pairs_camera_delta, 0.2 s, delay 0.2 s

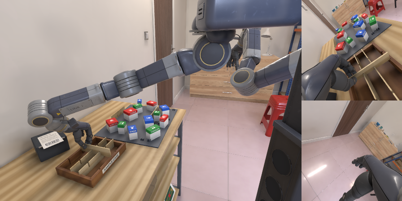R 473 -193 969, 5 93 37, 2 -37 93, 96, tips 15 -12 123, 21 106 124, 4 106 125, -13 107 122, -28 104 102. L -271 185 701, 10 91 40, -40 40 -82, 0, tips 15 -39 124, 24 -53 125, 6 -53 125, -10 -42 56, -22 -42 51. Base. Camera 1259, -5 -93 -37

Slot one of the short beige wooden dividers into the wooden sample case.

R: position x=+0 y=+0 z=+0 rotation rx=+0.1 ry=+0.0 rz=+0.0 | L: position x=+3 y=+9 z=+4 rotation rx=+0.7 ry=-0.6 rz=+1.5 thumb thumb_x=+1 thumb_y=-9 thumb_z=-3 index index_x=-1 index_y=+5 index_z=-2 middle middle_x=+0 middle_y=+4 middle_z=-2 ring ring_x=+0 ring_y=+0 ring_z=+0 little little_x=+0 little_y=+0 little_z=+0 | base forward=+0 left=+0 turn_left=+0.0
